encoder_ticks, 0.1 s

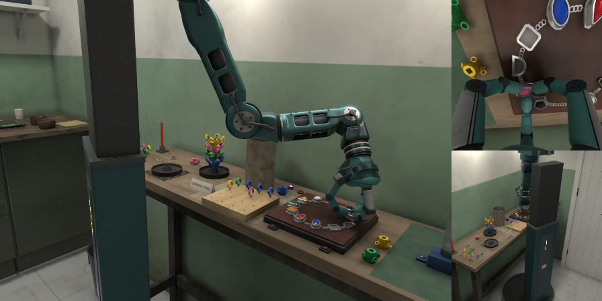R joints 27 17 81 -39 -88 -105, 415 -251 881, 0 0 -100, 25 97 0, 19, tips 0 -19 136, 16 9 136, -15 9 137. Torso joints 791. Base. Camera -209 -783 1254, 43 86 -27, 90 -44 3
2359,2242,2971,1605,1047,852,19,0,-19,136,16,9,136,-15,9,137,791,0,0,2048

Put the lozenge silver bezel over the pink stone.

2360,2242,2969,1605,1049,853,23,0,-21,136,17,10,136,-17,10,136,790,0,0,2048
